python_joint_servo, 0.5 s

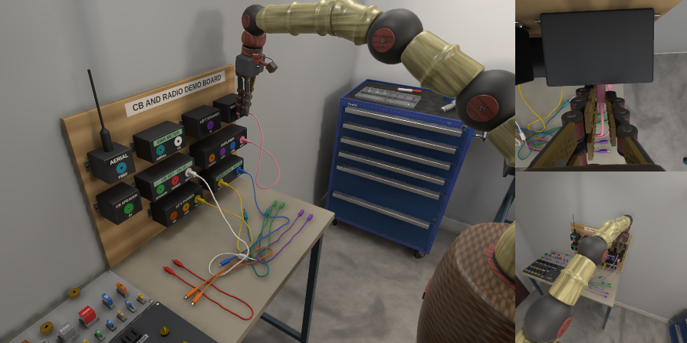R joints 5 57 0 40 2 75 -11, 879 -61 343, 16 2 -99, 10 -99 0, 10. Torso joints 328. Camera 158 736 743, 55 -66 -52, -77 -64 1
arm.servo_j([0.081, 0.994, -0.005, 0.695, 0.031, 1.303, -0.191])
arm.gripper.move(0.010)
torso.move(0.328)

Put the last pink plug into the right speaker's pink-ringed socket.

arm.servo_j([0.080, 0.984, -0.001, 0.703, 0.030, 1.275, -0.181])
arm.gripper.move(0.000)
